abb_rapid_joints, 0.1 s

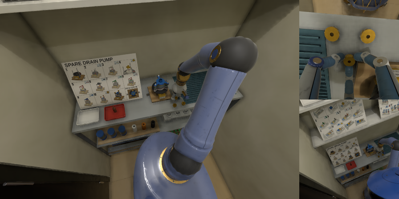R joints 38 28 23 115 -17 40 -71, 451 -132 23, 0 0 -100, 39 92 0, 24, tips 0 -20 146, 17 10 146, -18 10 146. Torso joints 510. Base. Head -11 55. Camera 11 138 674, 57 -11 -82, -18 -98 0
MoveAbsJ [38.2,28.5,23.4,115.0,-16.8,39.8,-71.2], vmax, fine, tool0;
g_MoveTo 24.2;
Set_thumb [0.0,-19.8,146.1];
Set_index [17.3,10.2,146.1];
Set_middle [-17.7,10.2,145.6];
Set_torso [510.2];
Set_base [0.0,0.0,0.0];
Set_head [-10.6,54.6];

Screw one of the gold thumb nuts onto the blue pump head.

g_MoveTo 4.9;
Set_thumb [0.0,-8.8,141.4];
Set_index [4.1,2.5,139.5];
Set_middle [-4.5,2.6,139.6];
Set_base [0.1,-0.2,0.0];
